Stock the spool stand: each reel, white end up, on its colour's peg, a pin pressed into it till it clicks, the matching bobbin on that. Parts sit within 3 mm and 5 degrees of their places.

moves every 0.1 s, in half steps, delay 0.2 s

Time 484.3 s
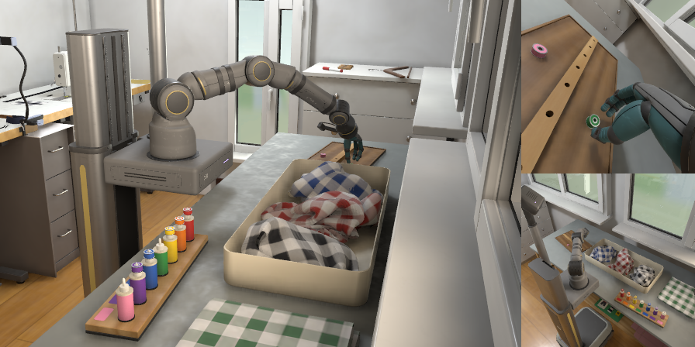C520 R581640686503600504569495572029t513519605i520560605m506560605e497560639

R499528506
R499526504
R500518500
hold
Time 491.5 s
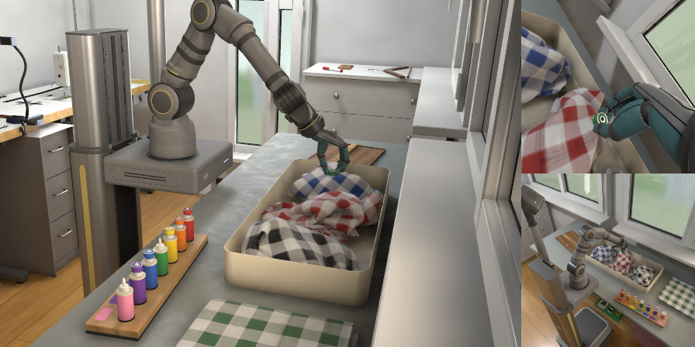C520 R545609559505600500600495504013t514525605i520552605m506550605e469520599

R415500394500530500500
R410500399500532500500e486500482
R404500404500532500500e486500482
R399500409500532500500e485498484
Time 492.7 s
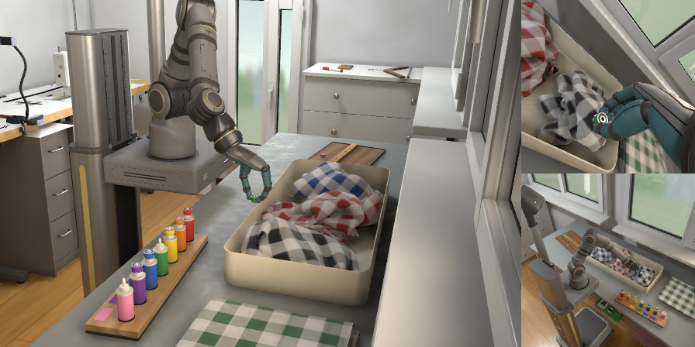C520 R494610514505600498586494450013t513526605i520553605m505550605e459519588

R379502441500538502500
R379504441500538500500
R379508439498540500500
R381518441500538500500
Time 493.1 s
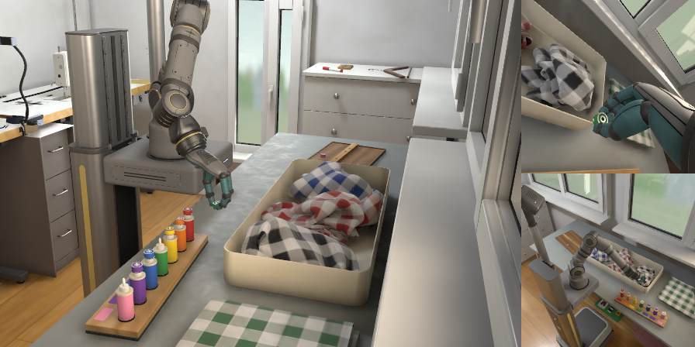C520 R474610504504600497574495433013t513526605i520553605m505550605e457520584

R386528443500538502500
R410542457500526502500
R437548470
R467540484498506500500
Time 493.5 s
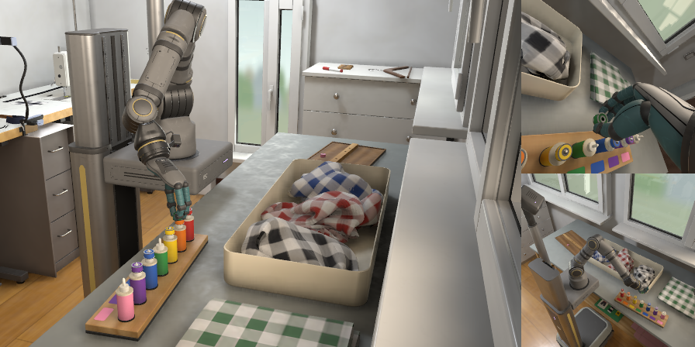C520 R455614495503600496559495419013t513526605i520553605m505550605e455524577

hold
hold
R502500500500500500500
Rt499508497
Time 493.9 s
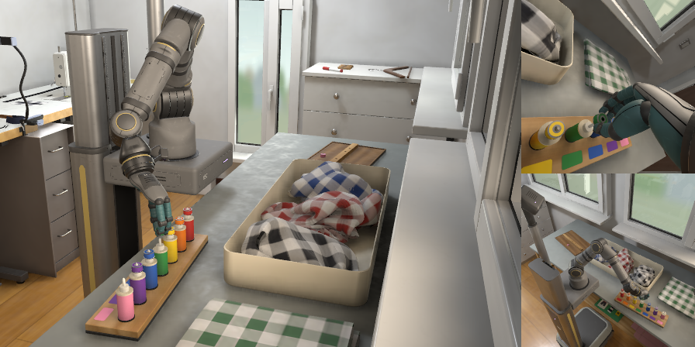C520 R451619492504600495557494418013t513526605i520553605m505550605e454527573

hold
hold
hold
hold
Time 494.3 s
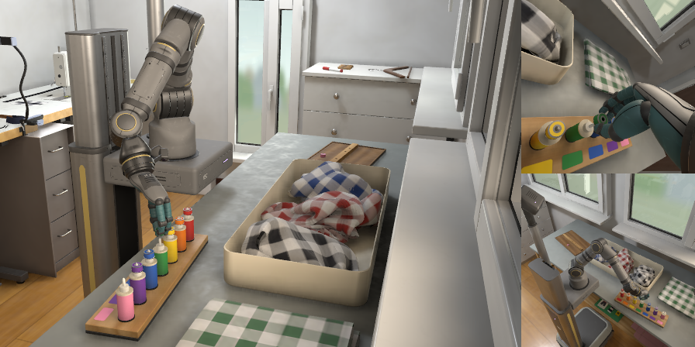C520 R451619493504600496557494418013t512526604i520552605m505550605e454527573

R504500501
hold
hold
Rt502508498
hold
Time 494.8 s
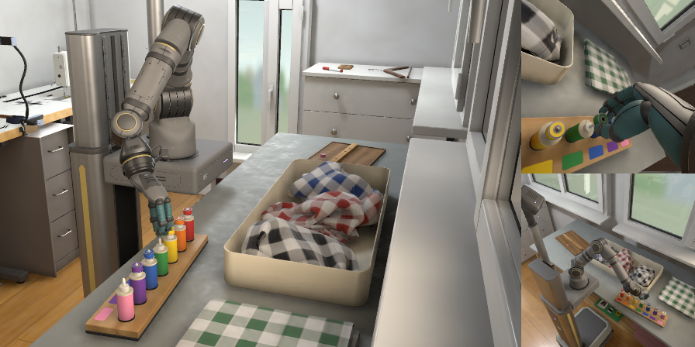C520 R451619493504600495557494418013t512526604i520552605m505550606e455527573

hold
R500504500
R498508500
R496514501
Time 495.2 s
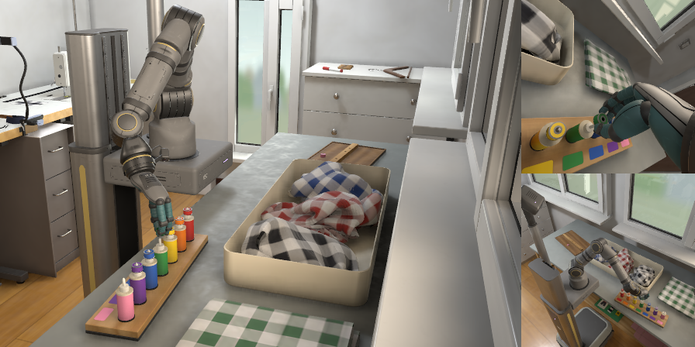C520 R451619493504600495557494418013t513525604i520552605m505550605e455527573

R498516501
R498518501
R500518500
R500518500e509512490
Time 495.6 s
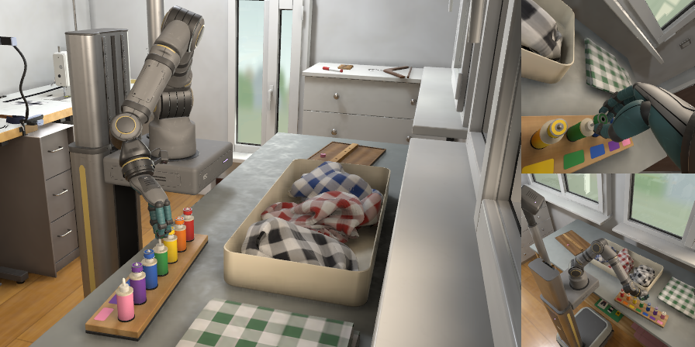C520 R451621493504600495557494418013t513525604i520552605m505550605e454528571

R500518500
R502514500
hold
hold
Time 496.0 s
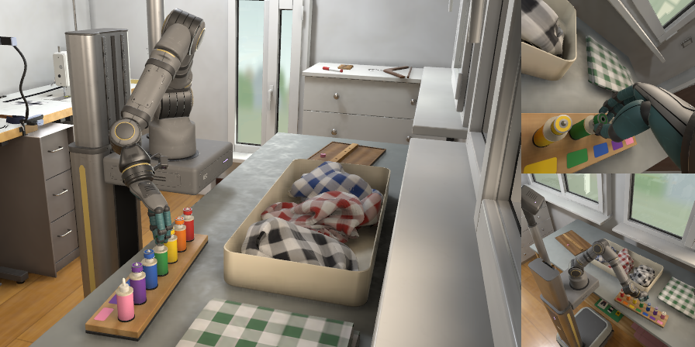C520 R450625493504600496557494418013t513525604i520552605m505550605e456530570

hold
Rt500506499i499496499
R500502500t500502500i500499500m500499500
Rt500499500i500501500m500501500
Rt500499500i500501500m500502500
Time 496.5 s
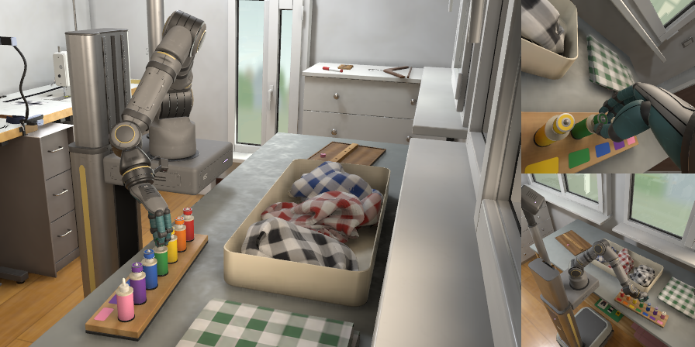C520 R451625493504600495557494418014t513525605i520552605m505550605e456530570

Rt500498500i500502500m500502500
Rt500498500i500503500m500503500
Rt500495500i500506500m500507500
R502496500m500508500
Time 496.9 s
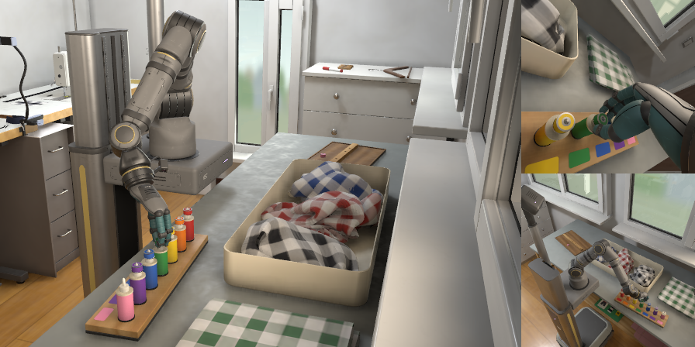C520 R450625493504600495557494418018t513523605i520554605m505552606e456530570

R504476501
R509452504500496500500
R531428516500484500500
R558418531500470500500
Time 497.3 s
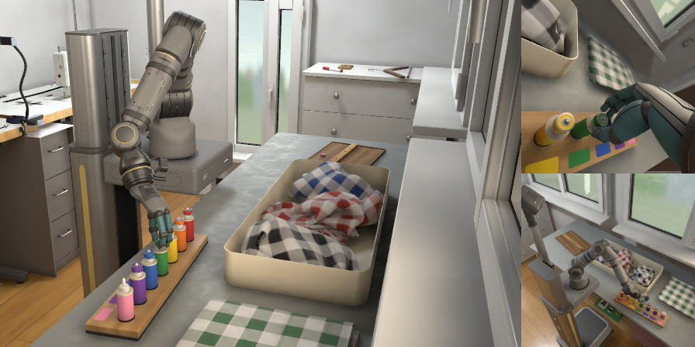C520 R451624493504600496557494418028t513519605i520560605m505560606e455528571

R589432549500460500500
R611452561500454500500
R623476568502454500500
R627490571502452500500
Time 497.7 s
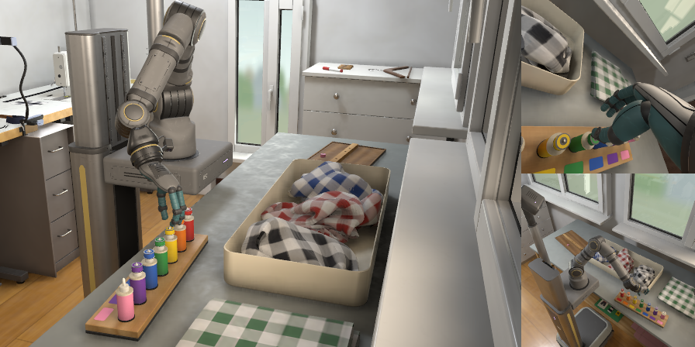C520 R460612498504600496569494428029t513519605i520560605m505560606e455522580

R629496571502454500500
R629498571500454500500
R630500572500456500500
R630500572500456500500
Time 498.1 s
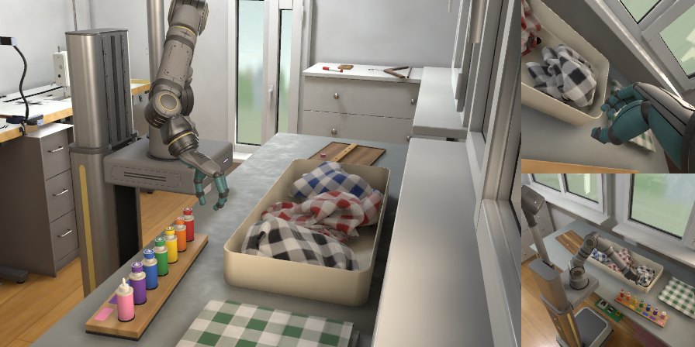C520 R481610510505600497586495449029t513519605i520560605m505560606e457519586

R630500572500458500500
R629500571500458500500
R627500577500460500500
R624500581500460498500
